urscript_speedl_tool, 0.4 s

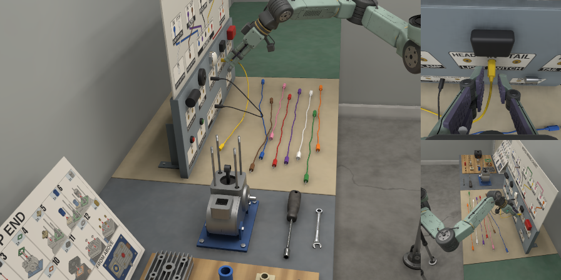R 28 634 1611, -68 72 15, 21 0 98, 22. Base. Camera 812, -4 52 86, 100 8 0

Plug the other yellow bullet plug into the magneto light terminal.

speedl(in_tool([-0.065, -0.004, -0.157, 0.10, -0.09, -0.14]), a=5)
rq_move(209)
set_base([0.000, 0.000, 0.000])
